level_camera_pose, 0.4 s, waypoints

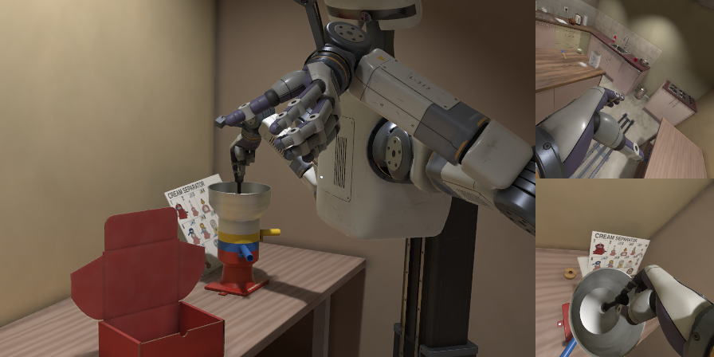R -72 392 2189, 0 100 1, -36 -1 93, 9, tips 15 30 124, 15 63 126, 7 45 62, -10 43 56, -22 41 51. L -10 97 884, -78 46 -42, -47 -1 88, 96, tips 15 12 123, 21 -106 124, 4 -106 125, -13 -107 122, -28 -104 102. Base. Camera 723, 1 18 98, 100 -3 0
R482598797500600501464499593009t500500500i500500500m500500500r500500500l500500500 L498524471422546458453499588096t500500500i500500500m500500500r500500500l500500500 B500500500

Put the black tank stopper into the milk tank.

R482603797500600501464499593000t505541479i509458476
